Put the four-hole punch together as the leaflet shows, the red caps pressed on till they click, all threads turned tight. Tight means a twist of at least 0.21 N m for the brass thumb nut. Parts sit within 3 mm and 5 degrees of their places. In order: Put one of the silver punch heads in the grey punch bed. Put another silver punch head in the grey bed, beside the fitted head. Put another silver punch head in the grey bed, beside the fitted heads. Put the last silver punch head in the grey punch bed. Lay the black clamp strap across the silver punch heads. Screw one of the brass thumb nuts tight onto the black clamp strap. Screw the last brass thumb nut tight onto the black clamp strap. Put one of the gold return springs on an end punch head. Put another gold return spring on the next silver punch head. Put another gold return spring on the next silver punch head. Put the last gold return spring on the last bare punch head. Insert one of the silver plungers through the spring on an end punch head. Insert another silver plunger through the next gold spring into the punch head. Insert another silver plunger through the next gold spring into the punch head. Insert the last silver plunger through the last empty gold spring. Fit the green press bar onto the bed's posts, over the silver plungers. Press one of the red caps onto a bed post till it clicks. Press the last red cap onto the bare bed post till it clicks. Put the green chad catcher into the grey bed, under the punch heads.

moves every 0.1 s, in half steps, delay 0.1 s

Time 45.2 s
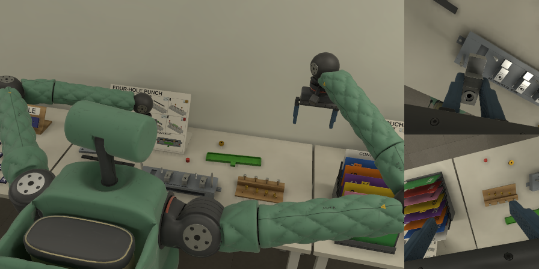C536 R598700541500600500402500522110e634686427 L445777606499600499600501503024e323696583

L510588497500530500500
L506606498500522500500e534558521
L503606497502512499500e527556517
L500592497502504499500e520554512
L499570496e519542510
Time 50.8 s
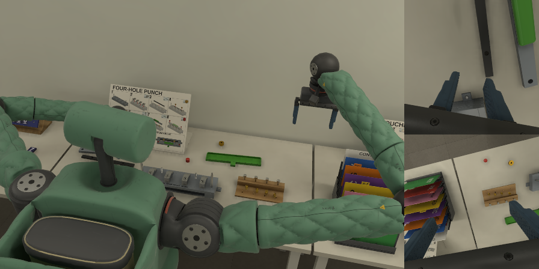C536 R598700541500600500402500522110e634686426 L410805627500600499556501583038e303711572

L426538546501456502500e492522494
L453530531501474502500e498518501
L474526516e508514506
L490516503500498500500
hold
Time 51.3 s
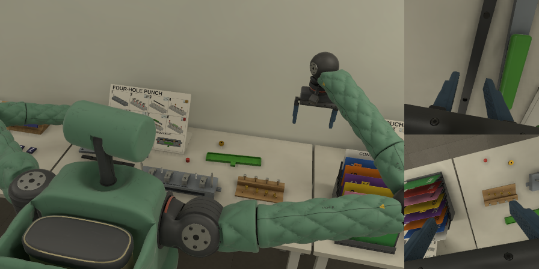C536 R597700541500600500402500522110e634686426 L394815638500600500525500597038e298715569

hold
hold
L500518500
L502536499
L500542497
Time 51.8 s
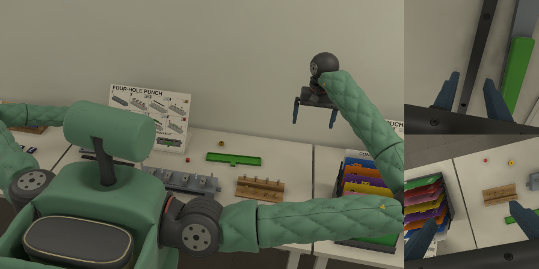C536 R597700540500600500402500522110e634686426 L394818638500600499524501597038e298716569

L499536498503500500500
L499520498
hold
hold
hold
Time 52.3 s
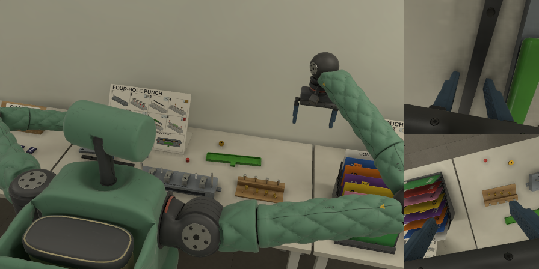C536 R597700541500600500402500522110e634686426 L394825638500600500524500597038e300719570

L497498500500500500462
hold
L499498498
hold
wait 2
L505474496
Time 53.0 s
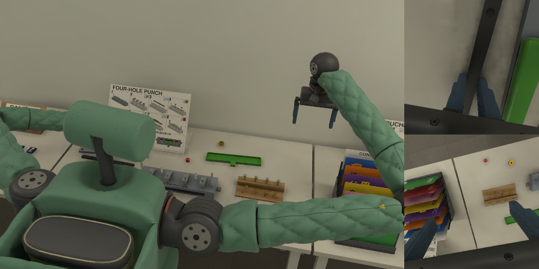C536 R597700541500600500402500522110e634686426 L394824638500600500524500597017e300719570

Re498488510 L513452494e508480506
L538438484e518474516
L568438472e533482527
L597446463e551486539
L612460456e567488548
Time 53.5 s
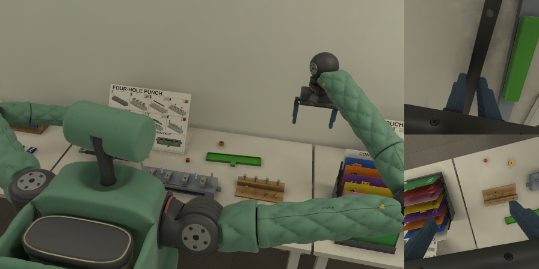C536 R597700540500600500402500522110e634686426 L403813635500600501524500597017e302714572

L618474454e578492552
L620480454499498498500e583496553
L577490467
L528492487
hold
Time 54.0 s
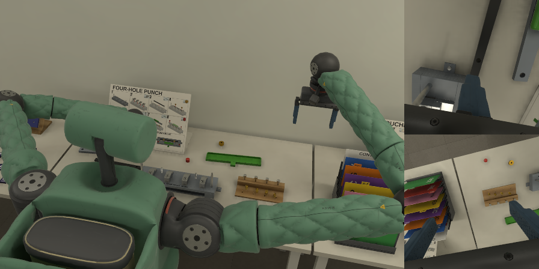C536 R598700541500600500402500522110e634686427 L432807624499600500524500597000e318711583

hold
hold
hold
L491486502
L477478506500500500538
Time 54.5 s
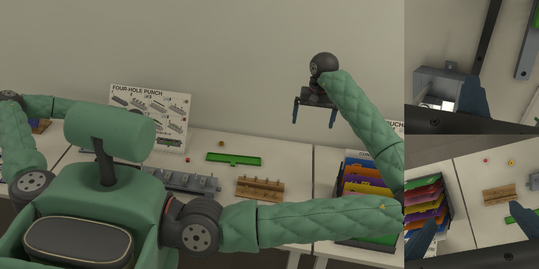C536 R597700541500600500402500522110e634686426 L432807624500600500524500597000e319712583

L452490517
L430512525
L419530528500502500500e468516480
R496496498 L425538526e477518485
L450540518e491516492
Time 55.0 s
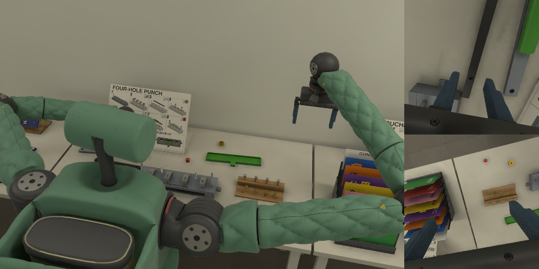C536 R597700541500600500402500522110e634686426 L419808629500600500524500597038e310712577

L475536508
L493520501
hold
hold
hold
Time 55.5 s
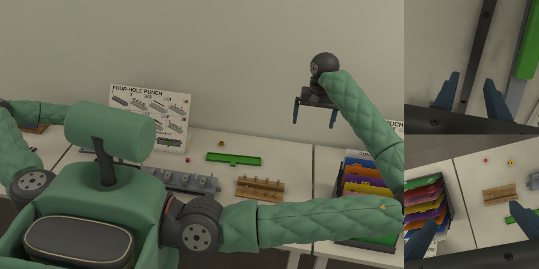C536 R598700541500600500402500522110e634686426 L412815632500600500524500597038e307715576

hold
hold
L497498500
hold
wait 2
L496516498500502500500
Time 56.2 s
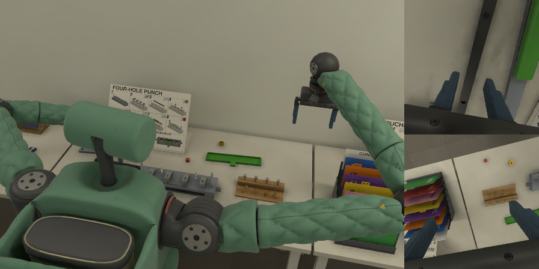C536 R597700541500600500402500522110e634686426 L412815632500600500524500597038e307715576

L496536498
L499542498
L499536498502500499500
L497522497
hold
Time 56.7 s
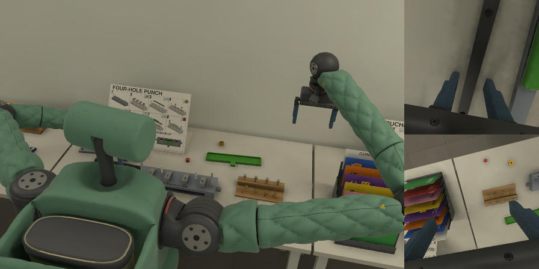C536 R597700541500600500402500522110e634686426 L412824632500600500525500597038e309719577

hold
L499496498
L499496498500500500462
hold
L497498500
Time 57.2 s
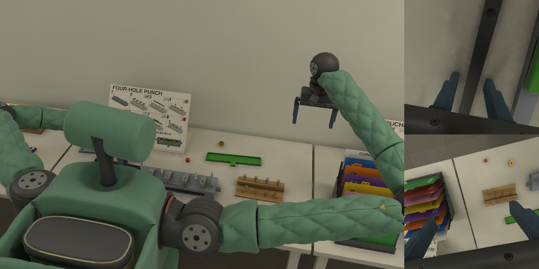C536 R597700540500600500402500522110e634686426 L412824632500600500525500597038e309720577

hold
hold
L499498498
hold
hold
L499476498
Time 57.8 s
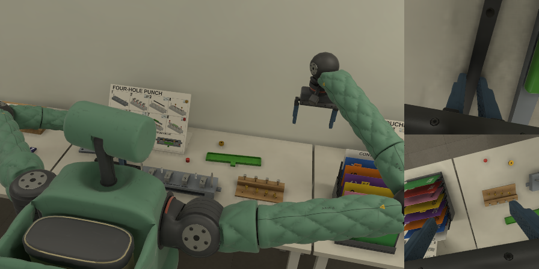C536 R597700541500600500402500522110e634686426 L411824632500600500525500597017e309720577

L500450497e501480502
L505418496e498464501
L509398492e500460500
L520402486e505464503
L531422481e517472511
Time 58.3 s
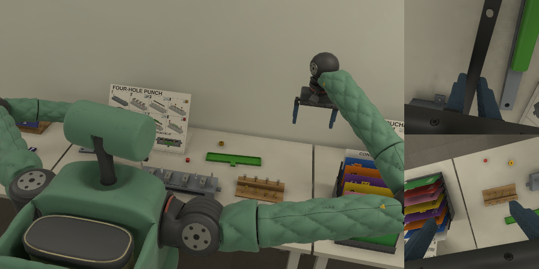C536 R597700540500600500402500522110e634686426 L413807631500600500525500597017e306713575

L543450477e530486520
L555476472e542494528
L576496463e558500538
L595502457500498500500e571504545
L608504454e589506550
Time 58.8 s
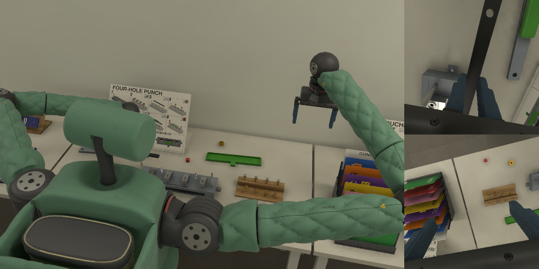C536 R597700541500600500402500522110e634685426 L429799623500600500525500597017e313708580

L616502455e598508551
L614500459500498500500e604510549
L614502459e605510545
L616504460e610512541
L614506462e615516537
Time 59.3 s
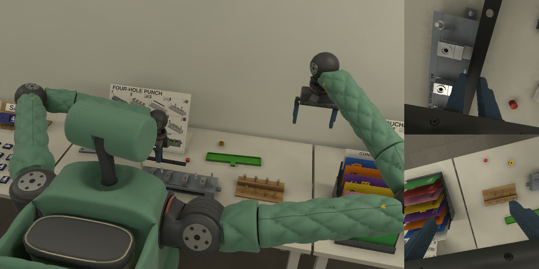C536 R597700541500600500402500522110e634686426 L460801612499600500523500597017e338709591

L601506465502498499500e603516529
L579512470e585520520
L547520481e556524513
L520516493e535520507
Re500488506 L503510497e518512503
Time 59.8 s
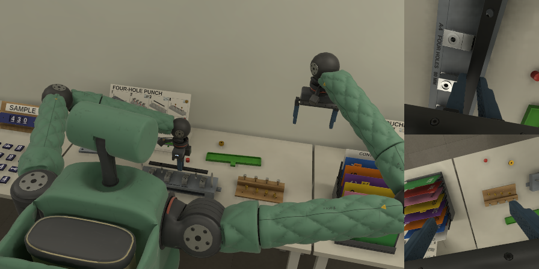C536 R598699541500600500402500522110e634686427 L482805604500600500522500597017e360712597

Le513514503
hold
hold
hold
L497498500
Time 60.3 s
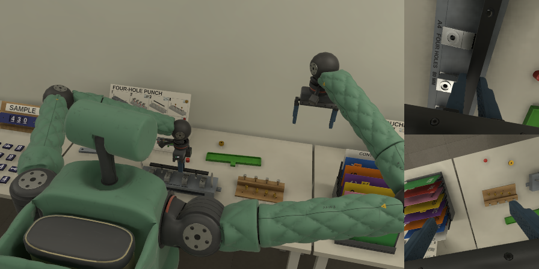C536 R597700540500600500402500522110e634685426 L482806604500600500522500597017e362713598

L497498500
L497502500
L499504498
L497506497
L497504497
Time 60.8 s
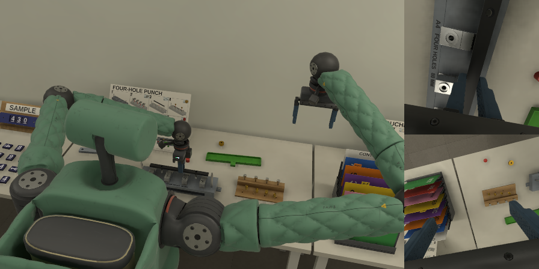C536 R597700541500600500402500522110e634685426 L482808604500600500522500597017e362714598

L499506498
L499506498
L499506498
L499504498
L497504497
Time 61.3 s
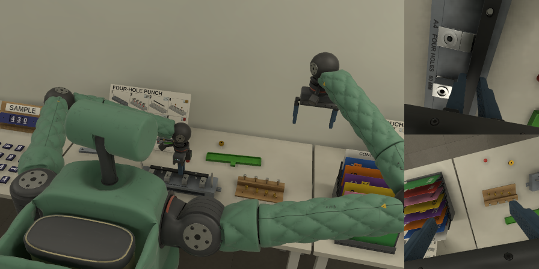C536 R597700541500600500402500522110e634685426 L482811604500600500522500597017e362716598

L497506497
L497506500
L497506500e513504503
hold
hold
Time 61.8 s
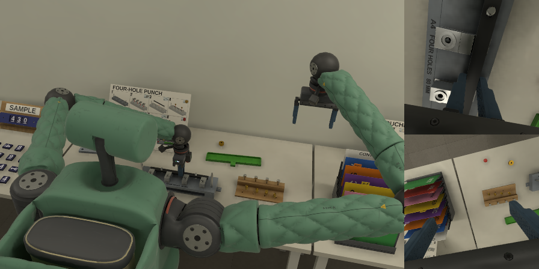C536 R597700540500600500402500522110e634685426 L482813604500600500522500597017e362717598

R497496500 L499496498
hold
R497498497
hold
hold
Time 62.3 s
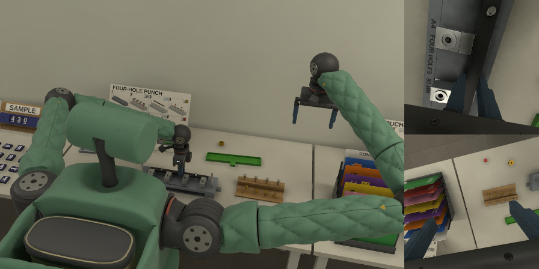C536 R597700541500600500402500522110e634686426 L482813604500600500522500597017e363716598

hold
L497498500500500500510
L497498500500500500508
hold
hold
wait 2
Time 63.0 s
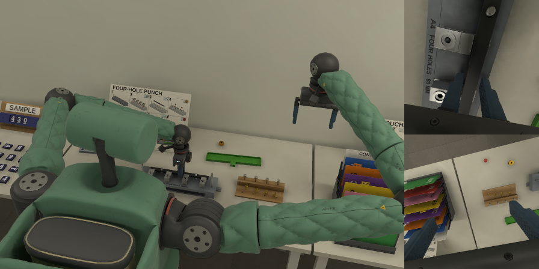C536 R597700541500600500402500522110e634686426 L482813605500600500522500597025e363716598

L497496497
hold
hold
R486500499 L493474498
R474510501500498500460 L483452499500498500500
R460540502500496500460 L456436498499488498500
